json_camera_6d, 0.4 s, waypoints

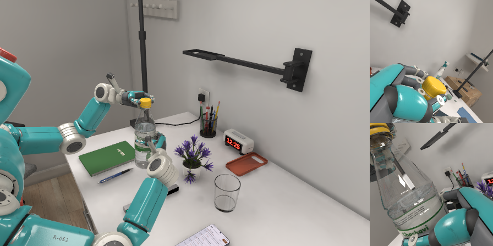R -113 40 713, -77 -26 58, 63 -40 66, 52, tips 11 -1 83, 13 62 84, 2 59 84, -9 59 81, -19 57 73. L -116 -55 662, 37 41 -83, -93 17 -33, 11, tips 12 -23 80, 9 -57 80, 4 -30 45, -7 -26 40, -14 -26 36. Camera 1334, 2 -89 -45
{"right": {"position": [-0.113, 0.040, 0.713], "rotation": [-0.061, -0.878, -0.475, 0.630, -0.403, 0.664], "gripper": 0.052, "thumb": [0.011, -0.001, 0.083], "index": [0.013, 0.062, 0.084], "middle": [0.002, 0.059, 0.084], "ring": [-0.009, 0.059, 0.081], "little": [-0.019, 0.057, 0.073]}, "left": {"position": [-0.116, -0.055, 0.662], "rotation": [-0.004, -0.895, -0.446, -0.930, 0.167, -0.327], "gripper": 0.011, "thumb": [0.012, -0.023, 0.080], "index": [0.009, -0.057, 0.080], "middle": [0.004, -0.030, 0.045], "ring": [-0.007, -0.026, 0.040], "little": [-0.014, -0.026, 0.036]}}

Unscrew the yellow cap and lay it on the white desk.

{"right": {"position": [-0.113, 0.040, 0.713], "rotation": [-0.064, -0.876, -0.478, 0.633, -0.406, 0.659], "gripper": 0.036, "thumb": [0.010, 0.034, 0.078], "index": [0.013, 0.049, 0.085], "middle": [0.003, 0.046, 0.082], "ring": [-0.008, 0.053, 0.080], "little": [-0.018, 0.057, 0.073]}, "left": {"position": [-0.116, -0.056, 0.662], "rotation": [-0.003, -0.895, -0.446, -0.928, 0.169, -0.331], "gripper": 0.000, "thumb": [0.016, -0.055, 0.055], "index": [0.019, -0.010, 0.051], "middle": [0.004, -0.030, 0.043], "ring": [-0.007, -0.026, 0.038], "little": [-0.014, -0.026, 0.035]}}
